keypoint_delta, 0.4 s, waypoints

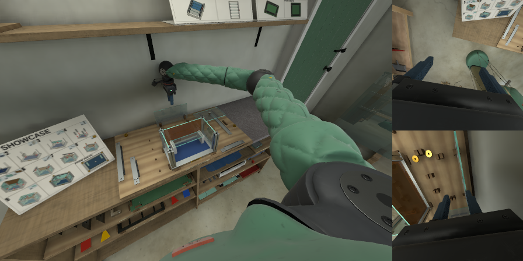R -170 470 781, -1 100 2, -45 -2 89, 38. L -730 104 33, 0 100 0, 89 0 45, 110. Base. Head -27 43. Camera 1538, 0 69 72, 100 -1 0

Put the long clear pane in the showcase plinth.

R494502513499500504499499504 L500500500 B500500500 E501500
